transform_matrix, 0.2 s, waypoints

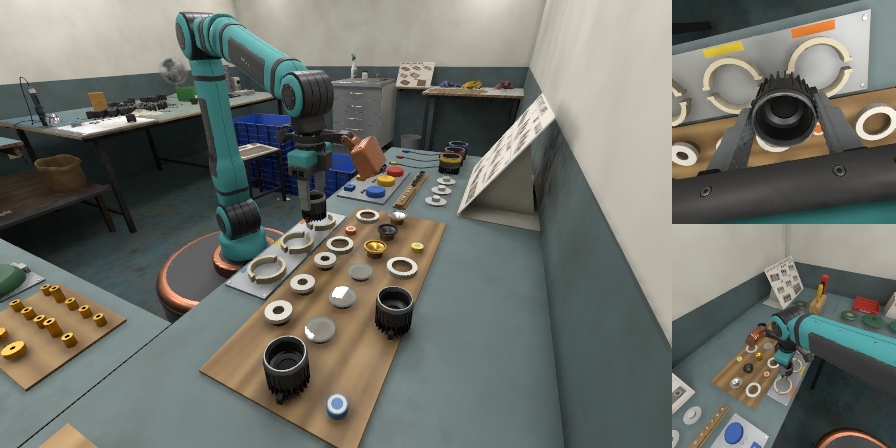R 437 -350 90, 0 -1 -100, 30 95 -1, 56. Camera 586 -986 391, -13 86 -49, 99 14 -2
matrix: -0.953 0.304 -0.004 0.437 0.304 0.953 -0.006 -0.350 0.002 -0.007 -1.000 0.090; gripper: 0.056

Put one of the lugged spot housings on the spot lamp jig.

matrix: -0.947 0.321 0.000 0.442 0.321 0.947 0.006 -0.305 0.002 0.005 -1.000 0.066; gripper: 0.048
